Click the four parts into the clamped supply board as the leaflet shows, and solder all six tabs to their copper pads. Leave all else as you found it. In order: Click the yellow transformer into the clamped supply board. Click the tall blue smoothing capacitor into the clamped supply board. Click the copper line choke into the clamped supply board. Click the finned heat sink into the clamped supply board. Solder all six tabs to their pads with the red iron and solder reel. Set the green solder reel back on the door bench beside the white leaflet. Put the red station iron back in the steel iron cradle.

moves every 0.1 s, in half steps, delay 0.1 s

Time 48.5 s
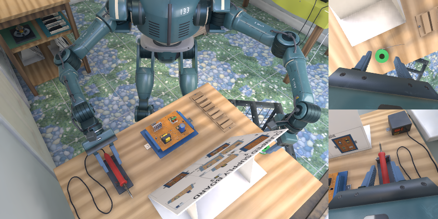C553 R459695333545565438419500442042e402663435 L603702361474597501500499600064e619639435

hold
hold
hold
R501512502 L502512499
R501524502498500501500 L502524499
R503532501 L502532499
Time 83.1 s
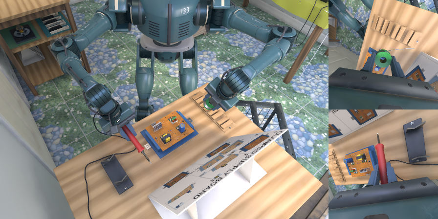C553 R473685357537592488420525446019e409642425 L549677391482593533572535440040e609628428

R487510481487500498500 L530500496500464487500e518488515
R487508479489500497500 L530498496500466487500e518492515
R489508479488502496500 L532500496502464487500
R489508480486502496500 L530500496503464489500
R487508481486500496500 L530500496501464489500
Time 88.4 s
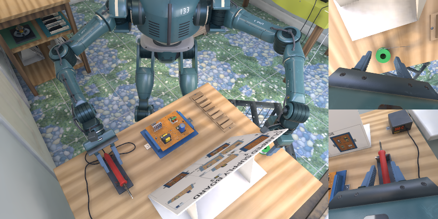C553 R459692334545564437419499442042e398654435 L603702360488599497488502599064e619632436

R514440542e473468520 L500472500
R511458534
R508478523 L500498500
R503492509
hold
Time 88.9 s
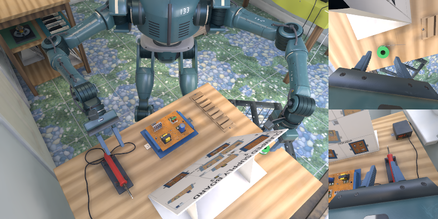C553 R462680343544564437419499442042e393649439 L603697360488599497488502599064e619631436

hold
hold
hold
hold
hold
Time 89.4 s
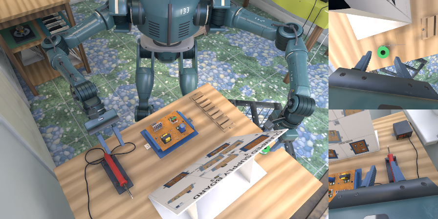C553 R462680343545564437419499442042e394649438 L603697360488599497488502599064e619631436

hold
hold
hold
hold
hold
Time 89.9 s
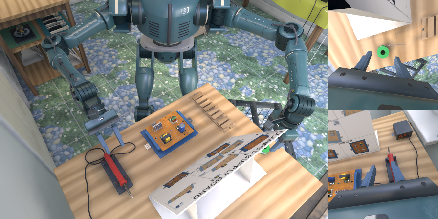C553 R462680343545564437419499442042e394649438 L603697360488599497488502599064e619631436

done
